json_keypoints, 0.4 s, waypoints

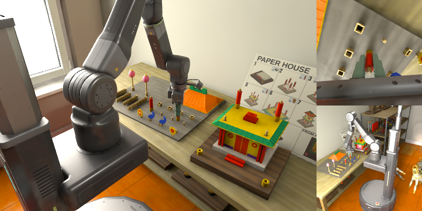R 460 -7 52, 0 0 -100, -82 -58 0, 15. Base. Camera -261 -605 651, 61 61 -52, 70 -72 -2
{"arm": {"points": [459.9, -7.2, 172.0, 474.4, 2.8, 52.0, 445.7, -17.5, 52.0]}, "base": [0.0, 0.0, 0.000]}

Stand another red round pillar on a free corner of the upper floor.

{"arm": {"points": [459.2, -19.7, 224.1, 472.0, -10.9, 104.0, 446.6, -28.9, 104.1]}}
